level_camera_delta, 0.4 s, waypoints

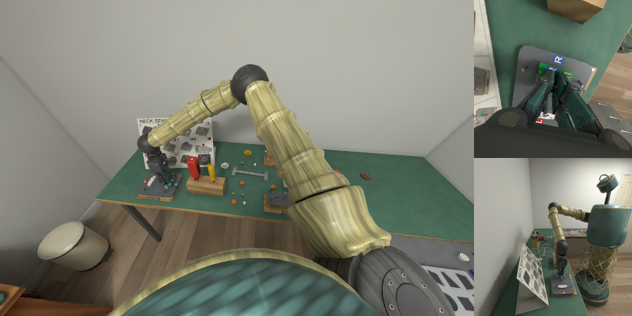R -373 653 526, 1 100 0, -13 0 -99, 9. Base. Head -24 44. Camera 725, 0 69 72, 100 0 0

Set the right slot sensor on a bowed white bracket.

R500507500500500500491 B500500500
